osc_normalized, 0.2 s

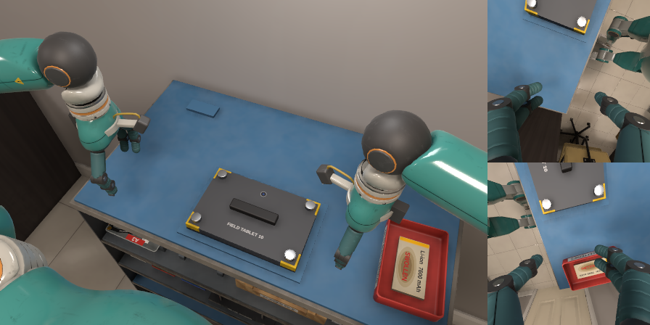R 381 -196 141, 1 0 -100, 98 -19 1, 79, tips 0 -49 145, 12 47 146, -12 47 147. L 345 228 161, 1 0 -100, -97 -26 -1, 79, tips 0 49 145, 12 -48 147, -12 -48 146. Base. Camera 64 -163 700, 55 27 -79, 41 -91 -4

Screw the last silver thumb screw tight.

[-0.141, -0.151, 0.084, 0.000, 0.001, 0.304, -0.26, 0.000, 0.000, 0.000, 0.000, 0.000, 0.000, 0.000, 0.000, 0.000, 0.000, 0.000, 0.000, 0.000, 0.000, 0.000, -0.27, 0.000, 0.000, 0.000, 0.000, 0.000, 0.000, 0.000, 0.000, 0.000, 0.000, 0.000, 0.000]
